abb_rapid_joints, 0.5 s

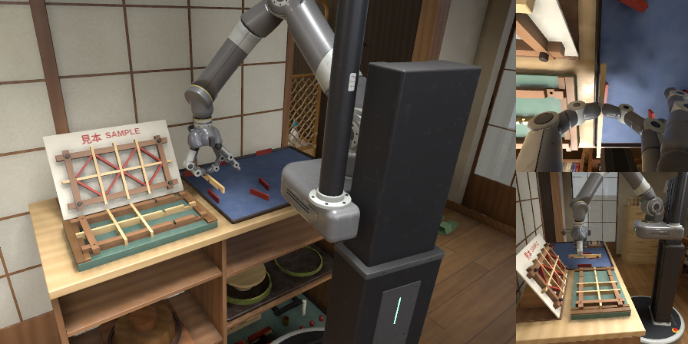R joints -19 36 18 107 -32 47 115, 503 283 896, 1 -3 -100, 20 -98 3, 1, tips 0 -14 158, 30 110 168, 0 10 160, -30 110 168. Torso joints 777. Base. Camera -650 575 1432, 84 -36 -41, -38 -93 3
MoveAbsJ [-18.9,36.3,18.4,106.9,-32.0,47.0,115.2], vmax, fine, tool0;
g_MoveTo 0.6;
Set_thumb [0.0,-14.0,158.0];
Set_index [30.3,109.7,168.2];
Set_middle [0.0,10.0,160.1];
Set_ring [-30.3,110.4,167.9];
Set_torso [776.7];
Set_base [0.0,0.0,0.0];

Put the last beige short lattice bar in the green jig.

MoveAbsJ [-32.9,36.2,18.3,106.9,-31.4,47.9,128.1], vmax, fine, tool0;
g_MoveTo 0.4;
Set_thumb [0.0,-3.4,151.6];
Set_index [30.3,105.9,170.8];
Set_middle [0.0,-5.6,150.7];
Set_ring [-30.3,105.6,170.9];
Set_base [0.2,0.0,0.0];
